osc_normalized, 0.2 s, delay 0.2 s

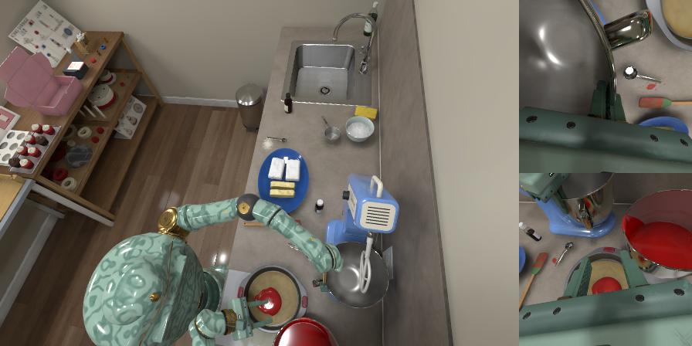R 462 13 1136, 75 34 -57, 41 -91 0, 46. L 645 216 1072, 9 13 -99, -98 20 -6, 3. Base. Camera 557 25 2130, -19 43 -88, 98 19 -12

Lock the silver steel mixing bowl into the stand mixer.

[0.000, 0.000, 0.000, 0.000, 0.000, 0.000, 0.17, 0.004, 0.003, -0.047, -0.007, 0.032, -0.001, 1.00, 0.000, 0.000, 0.000]
